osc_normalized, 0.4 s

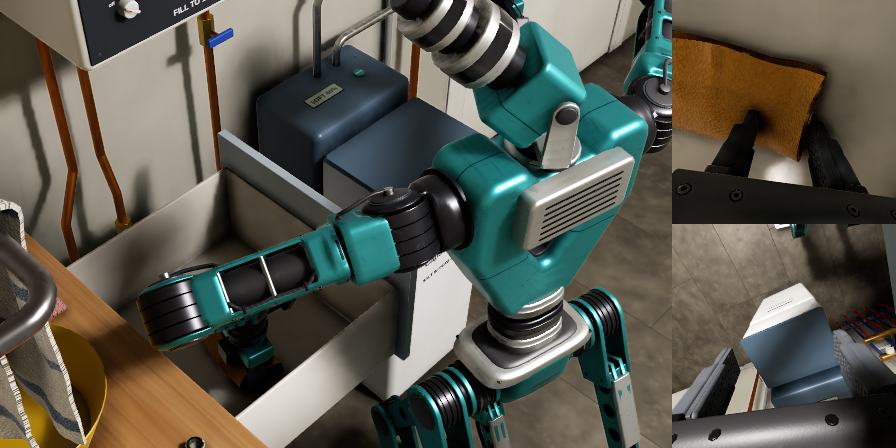R 379 -195 1018, 0 0 -100, 0 100 0, 94. L 277 356 648, 10 0 -99, -99 -2 -10, 50. Camera -669 788 2041, 59 -38 -71, -54 -84 0

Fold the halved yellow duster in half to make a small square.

[0.000, 0.000, 0.000, 0.000, 0.000, 0.000, -1.00, 0.027, 0.000, 0.014, 0.004, 0.188, -0.006, 0.06]
